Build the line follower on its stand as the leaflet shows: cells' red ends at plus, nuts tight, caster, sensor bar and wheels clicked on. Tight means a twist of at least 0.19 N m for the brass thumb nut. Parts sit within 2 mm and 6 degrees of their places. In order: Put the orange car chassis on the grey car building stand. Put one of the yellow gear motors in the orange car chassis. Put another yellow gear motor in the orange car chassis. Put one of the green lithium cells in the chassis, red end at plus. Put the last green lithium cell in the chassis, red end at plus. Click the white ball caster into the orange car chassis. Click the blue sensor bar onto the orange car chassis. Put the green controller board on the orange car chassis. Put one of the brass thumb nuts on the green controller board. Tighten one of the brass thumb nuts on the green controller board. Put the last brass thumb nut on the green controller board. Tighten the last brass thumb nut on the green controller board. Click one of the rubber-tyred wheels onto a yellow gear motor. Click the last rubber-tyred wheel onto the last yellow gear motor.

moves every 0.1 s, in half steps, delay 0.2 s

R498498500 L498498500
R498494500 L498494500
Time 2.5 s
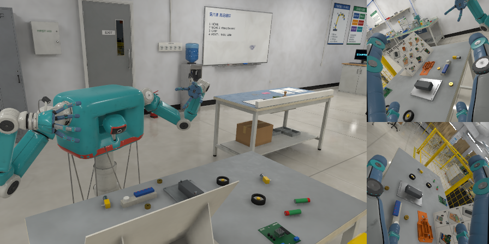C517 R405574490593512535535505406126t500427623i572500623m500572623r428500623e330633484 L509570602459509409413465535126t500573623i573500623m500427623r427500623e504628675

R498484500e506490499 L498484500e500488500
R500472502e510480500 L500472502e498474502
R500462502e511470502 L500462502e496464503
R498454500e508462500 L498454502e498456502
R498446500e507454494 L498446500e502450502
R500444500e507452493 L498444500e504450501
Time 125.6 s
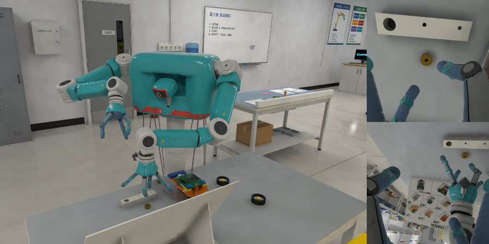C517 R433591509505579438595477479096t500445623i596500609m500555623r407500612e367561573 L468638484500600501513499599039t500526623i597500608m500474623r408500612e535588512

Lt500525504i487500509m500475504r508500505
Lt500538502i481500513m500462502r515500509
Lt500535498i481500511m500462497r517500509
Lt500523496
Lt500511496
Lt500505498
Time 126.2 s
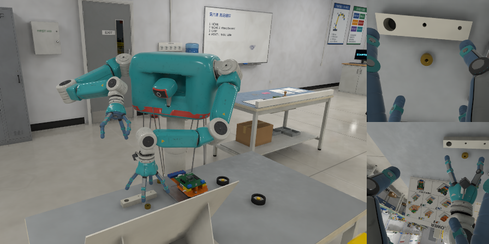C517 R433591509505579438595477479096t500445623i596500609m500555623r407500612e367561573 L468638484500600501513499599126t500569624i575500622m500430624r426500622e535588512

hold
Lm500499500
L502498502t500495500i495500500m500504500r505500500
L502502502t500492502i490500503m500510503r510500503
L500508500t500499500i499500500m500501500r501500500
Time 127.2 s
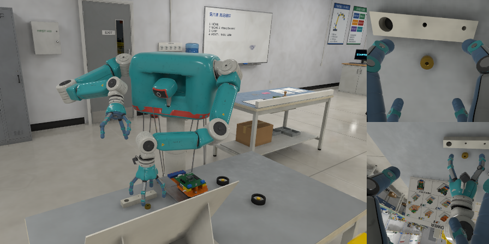C517 R433591509505579438595477479096t500445623i596500609m500555623r407500612e367561573 L468644484500600501513499599106t500560623i560500623m500440623r440500623e534588513

L500530500i488500500m500512500r512500500
L500530500t500495500i489500500m500512500r512500500e495500503
L502528502t500494500i488500500m500512500r512500500e496500503
L502520500t500493500i488500500m500512500r512500500
L500514502t500492500i488500500m500512500r512500500
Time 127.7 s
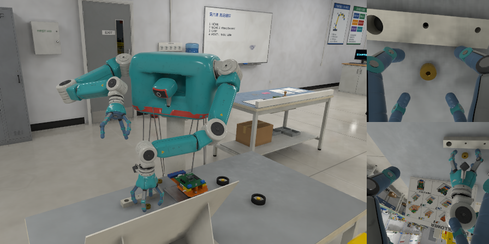C517 R433591509505579438595477479096t500445623i596500609m500555623r407500612e367561573 L468653483500600501513499599080t500550623i544500623m500457623r457500623e533589514

L500504502t500491500i488500500m500512500r512500500
Lt500488500i490500500m500505500r505500500
Lt500488500i494500500m500505500r505500500
Lt500488500i496500500m500504500r504500500
Lt500494499i489500497m500511497r511500497
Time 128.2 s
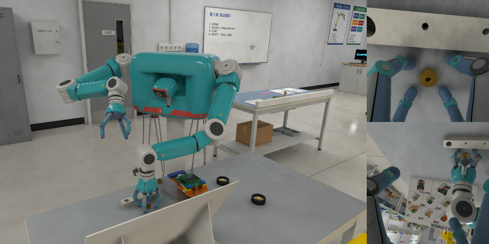C517 R433591509505579438595477479096t500445623i596500609m500555623r407500612e367561573 L468655483500600501513499599052t500535623i529500623m500470623r470500623e532589515

Lt500498500i499500500m500502500r502500500
L500498502t500494498i492500497m500508497r508500497
L500502502t500484495i482500492m500518492r518500492
L500506502t500498500i503500501m500497501r497500501
L500506502i508500503
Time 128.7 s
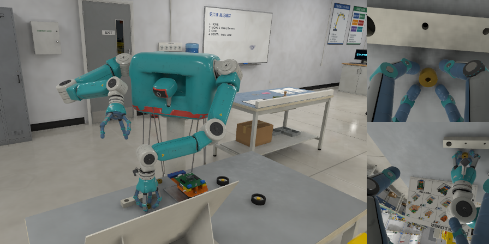C517 R433591509505579438595477479096t500445623i596500609m500555623r407500612e367561573 L468655483500600501513499599029t500523621i519500620m500481620r481500620e532589515

L500498502t500508503i512500504m500487505r489500504
Lt500507503i511500503r490500503
R500498500 Lt500505502i510500502m500492502r492500502
Li508500502r493500502
Lt500503501m500494502
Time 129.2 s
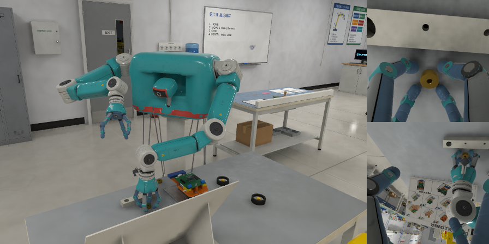C517 R433591509505579438595477479096t500445623i596500609m500555623r407500612e367561573 L467655483499600500513500599039t500527623i527500623m500474623r473500623e532589515

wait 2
L502502502i503500501m500496501
Lt500499500m500497501r497500501
Lt500489499i491500500m500509500r509500500
Lt500486499i487500500m500512500r513500500
L504502501t500486499i486500499m500513499r514500499
Lt500494499i487500499m500509499r512500499
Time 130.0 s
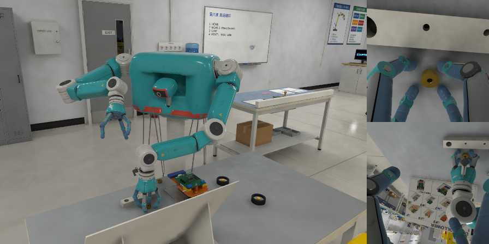C517 R433591509505579438595477479096t500445623i596500609m500555623r407500612e367561573 L467655483499600500513500599030t500521623i524500624m500477624r476500624e532589515

L502502502t500500499i494500500m500504500r502500500
Lt500498499i498500499m500503499r503500499
L500498500t500493497i494500496m500508496r508500496
Lt500490496i489500494m500512494r513500494
Lt500489495i486500493m500515493r516500492
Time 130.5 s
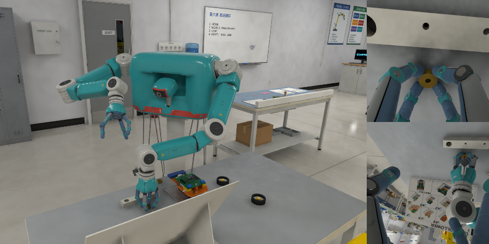C517 R433591509505579438595477479096t500445623i596500609m500555623r407500612e367561573 L468655483500600500513500599021t500516623i516500624m500482624r482500624e532589515

Li487500494r515500493
hold
Lt500495498i493500497m500508497r508500497
L501500504t500499500i499500500m500501500r501500500
Lt500501500i501500500m500499500r499500500
Lt500503500i503500500m500497500r497500500
Lt500504500i504500500m500496500r496500500
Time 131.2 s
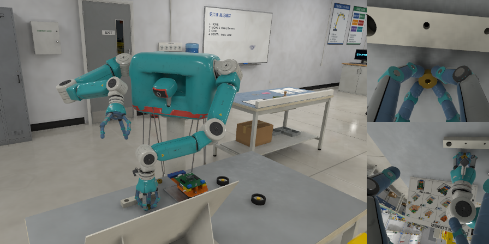C517 R433591509505579438595477479096t500445623i596500609m500555623r407500612e367561573 L468655483500600500513500599021t500516624i517500623m500482624r482500624e532589515

Lt500507500i507500500m500492500r492500500
L502500502t500516500i517500500m500483500r483500500
Lt500517499i518500499m500482499r482500499
Lt500515499i517500499m500483499r484500499
Lt500505499i512500499m500488499r489500499
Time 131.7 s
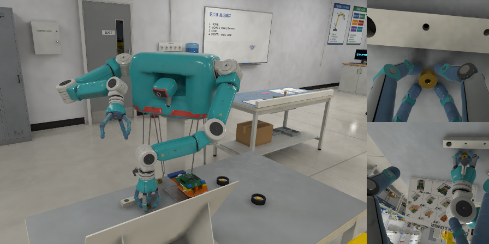C517 R433591509505579438595477479096t500445623i596500609m500555623r407500612e367561573 L468655483500600501513499599048t500531623i529500623m500470623r470500623e532589515

Lt500498500
Lm500496501r497500500
L500494500t500497501i501500501m500499501r500500501
L500488500i502500501m500498501r498500501
L500474500t500498500i497500501m500503501r503500501
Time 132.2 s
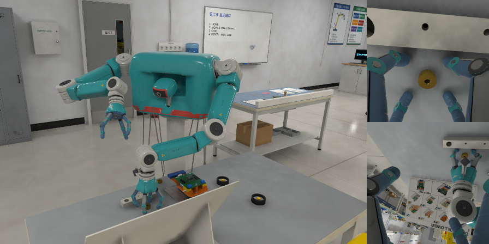C517 R433591509505579438595477479096t500445623i596500609m500555623r407500612e367561573 L468655483500600501513499599061t500534623i540500622m500460622r459500622e532589515

L500458502t500498500i496500501m500504501r504500501
L500446502t500496500i488500500m500512500r512500500
L502440502t500497500i497500500m500503500r503500500
L500442502t500492498i492500498m500508498r508500498
L500454502t500497500i495500500m500505500r505500500
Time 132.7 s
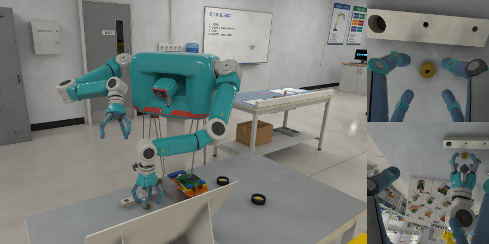C517 R433591509505579438595477479096t500445623i596500609m500555623r407500612e367561573 L468646483500600501513500599052t500531623i535500623m500465623r465500623e534588513

L500470502
Li497500501m500503501r503500501
Lt500499500i499500500m500501500r501500500
Lt500495498i493500498m500507498r507500498
Lt500499499i498500499m500502499r502500499
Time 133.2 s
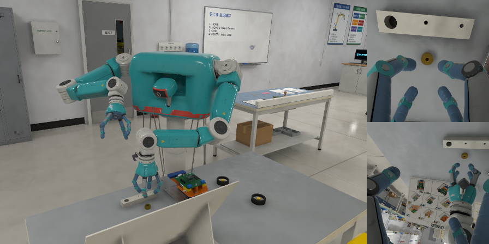C517 R433591509505579438595477479096t500445623i596500609m500555623r407500612e367561573 L468638483500600501513499599043t500527623i529500623m500471623r471500623e535587511

L500502502t500496499i493500498m500507498r507500498
L500510502t500503501i501500501m500499501r499500501
L500526502
L498542500
L500552500
